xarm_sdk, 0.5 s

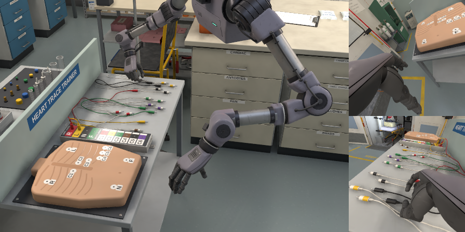R 187 -532 28, -42 22 -88, 62 78 -10, 12, tips 16 28 108, 23 65 109, 5 44 74, -11 40 66, -27 38 60. L 329 383 140, 0 0 -100, -100 0 0, 96, tips 15 12 123, 26 -105 124, 5 -106 125, -16 -106 122, -40 -102 103. Base. Camera 736 1254 1044, -32 -77 -56, -92 39 -1
right.set_servo_cartesian([187.0, -532.0, 27.9, -173.8, -27.7, 138.8])
right.set_gripper_position(107)
right.move_thumb(15.8, 27.6, 108.2)
right.move_index(22.6, 65.2, 109.4)
right.move_middle(5.0, 44.0, 74.1)
right.move_ring(-11.3, 40.0, 65.9)
right.move_little(-27.1, 37.7, 59.6)
left.set_servo_cartesian([328.6, 383.0, 140.5, -180.0, 0.0, -90.0])
left.set_gripper_position(850)
left.move_thumb(15.0, 12.0, 123.1)
left.move_index(25.9, -105.4, 124.4)
left.move_middle(5.0, -106.2, 125.3)
left.move_ring(-16.1, -106.3, 121.7)
left.move_little(-39.7, -102.0, 103.2)
base.move(0.0, 0.0, 0.0)

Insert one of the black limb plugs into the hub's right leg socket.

right.set_servo_cartesian([182.3, -532.3, 25.2, -173.3, -27.9, 137.7])
right.set_gripper_position(104)
right.move_thumb(15.9, 27.6, 108.2)
right.move_index(22.2, 64.7, 109.4)
right.move_middle(5.0, 44.0, 74.0)
right.move_ring(-11.5, 39.9, 66.0)
right.move_little(-27.5, 37.3, 59.1)
left.set_servo_cartesian([328.6, 382.9, 140.4, -180.0, 0.0, -90.0])
base.move(-0.1, -0.1, 0.0)
